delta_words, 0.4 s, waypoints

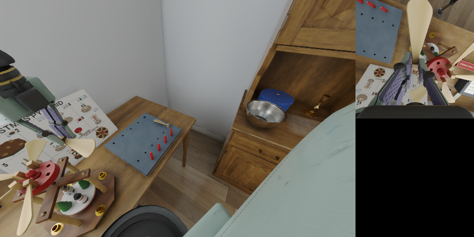R -312 251 199, 6 100 -2, -22 0 -98, 12. Base. Head -35 43. Camera 597, 0 68 73, 100 0 0

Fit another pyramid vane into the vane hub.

R left 39 down 19 near 58 tipnear 1 ccw 21 close 4 B500500500
